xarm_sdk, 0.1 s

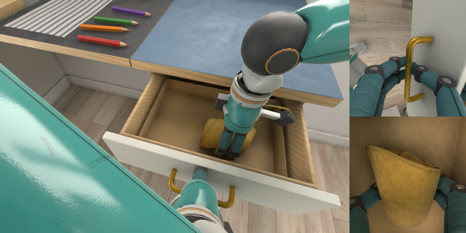R 325 -194 671, -1 0 -100, -82 57 0, 52, tips 0 -37 146, 12 31 148, -12 31 148. L 231 -74 690, 38 -23 -90, 74 -50 44, 0, tips 0 7 144, 12 -1 144, -12 0 144. Base. Head -17 54. Camera 179 -22 1021, 56 -17 -81, -30 -96 0
right.set_servo_cartesian([324.8, -193.7, 670.6, 179.8, -0.3, -124.4])
right.set_gripper_position(347)
right.move_thumb(0.0, -37.4, 146.0)
right.move_index(11.5, 31.3, 147.9)
right.move_middle(-11.5, 31.0, 147.9)
left.set_servo_cartesian([231.3, -74.2, 689.9, 153.7, -1.2, 56.4])
left.set_gripper_position(0)
left.move_thumb(0.0, 7.4, 143.7)
left.move_index(11.5, -0.8, 144.2)
left.move_middle(-11.5, -0.1, 143.9)
base.move(0.0, 0.0, 0.0)
head.move(-17.2, 53.9)

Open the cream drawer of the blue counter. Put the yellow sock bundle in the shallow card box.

right.set_servo_cartesian([324.5, -193.4, 671.0, 180.0, -0.3, -124.3])
right.set_gripper_position(514)
right.move_thumb(0.0, -47.4, 145.9)
right.move_index(11.5, 46.3, 147.1)
right.move_middle(-11.5, 45.8, 146.8)
left.set_servo_cartesian([227.2, -71.9, 691.0, 153.9, -1.1, 56.3])
left.move_thumb(0.0, -8.8, 135.1)
left.move_index(11.5, 8.0, 139.8)
left.move_middle(-11.5, 10.7, 138.0)
base.move(0.2, 0.0, 0.0)
